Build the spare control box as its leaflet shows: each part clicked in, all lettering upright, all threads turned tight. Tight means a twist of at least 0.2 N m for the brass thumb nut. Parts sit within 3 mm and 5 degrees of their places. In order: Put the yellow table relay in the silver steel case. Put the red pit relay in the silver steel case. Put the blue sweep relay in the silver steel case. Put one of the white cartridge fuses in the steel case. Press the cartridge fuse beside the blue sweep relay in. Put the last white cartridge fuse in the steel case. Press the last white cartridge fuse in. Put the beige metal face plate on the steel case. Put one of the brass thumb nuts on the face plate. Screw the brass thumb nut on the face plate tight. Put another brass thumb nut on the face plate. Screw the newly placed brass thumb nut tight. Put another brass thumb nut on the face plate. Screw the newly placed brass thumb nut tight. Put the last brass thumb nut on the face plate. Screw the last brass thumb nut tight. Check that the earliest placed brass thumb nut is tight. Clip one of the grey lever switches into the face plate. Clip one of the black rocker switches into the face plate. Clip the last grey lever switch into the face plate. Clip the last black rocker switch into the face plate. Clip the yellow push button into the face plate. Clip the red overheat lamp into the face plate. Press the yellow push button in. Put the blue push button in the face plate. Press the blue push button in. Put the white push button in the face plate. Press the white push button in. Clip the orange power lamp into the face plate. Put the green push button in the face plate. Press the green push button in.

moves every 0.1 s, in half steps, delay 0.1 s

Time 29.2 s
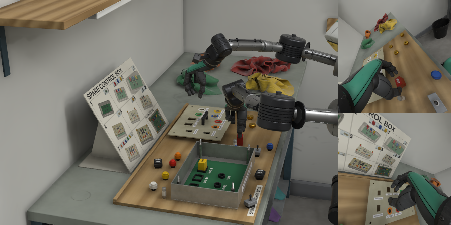C523 R521674719500600500431500573026t515526624i524568625m506567625r490540566l479539560e609643746 L558704703500600500481500402038t515480624i524427625m506427625r490460566l478461560e569643599

L500516500e498512500
L500508502e500506498
hold
hold
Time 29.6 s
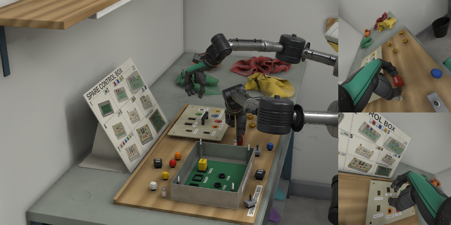C523 R521674719500600500431500573026t515526624i524568625m506567625r490540566l479539560e609643746 L558708703500600500481500402038t515480624i524427625m506427625r490460566l478461560e568646599

hold
Lt500495500i500505500m500505500
hold
Lt500495500i500505500m500505500
Lt500496500i500505500m500505500
Lt500496500i500505500m500505500
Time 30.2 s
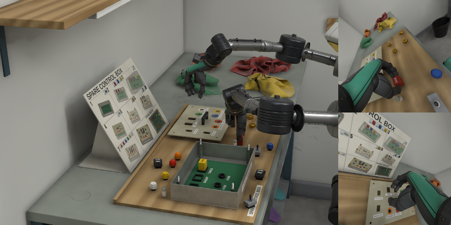C523 R521674719500600500431500573026t515526624i524568625m506567625r490540566l479539560e609643746 L558708703500600500481500402028t515475624i524432625m506432625r490460566l478461560e568646599

Lt500501500i500506500m500501500
Lt500496499i499501499m500501499l500500499
Lt501491498i499502499m500503498r500500497l501500498
Lt501486497i499503499m500505498l501500497
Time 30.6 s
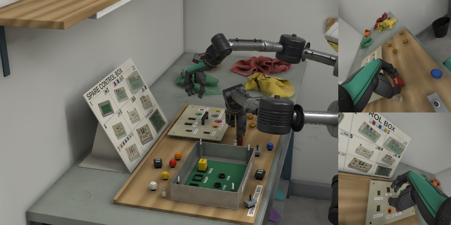C523 R521674719500600500431500573026t515526624i524568625m506567625r490540566l479539560e609643746 L558708703500600500481500402026t515476625i524435626m507434625r490460566l478461560e568646599

Lt501488497i500505498r500500497
L500492500i499506498m499506498r500500497l501500497
L500478498r500500497
L496456491500492500500i499506499r500500497l500500498e510460488
